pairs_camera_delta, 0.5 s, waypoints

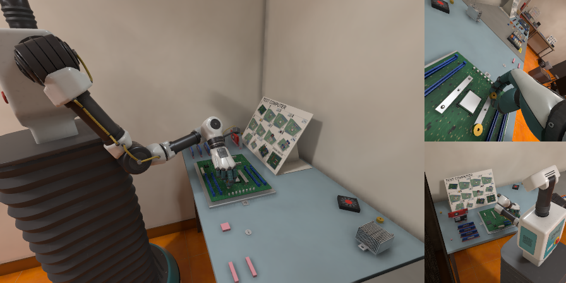R 63 156 764, 7 92 38, 37 33 -87, 8, tips 9 35 123, 24 58 125, 6 59 126, -10 42 56, -22 42 51. Base. Camera 510, -6 -91 -41

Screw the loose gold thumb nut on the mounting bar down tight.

position x=-1 y=+0 z=-1 rotation rx=-2.1 ry=-30.3 rz=-13.5 grip=+10 thumb thumb_x=+5 thumb_y=-5 thumb_z=+1 index index_x=+0 index_y=+6 index_z=+0 middle middle_x=+0 middle_y=+4 middle_z=+0 ring ring_x=+0 ring_y=-1 ring_z=+1 little little_x=+1 little_y=-1 little_z=+1 | base forward=-1 left=+0 turn_left=+0.0
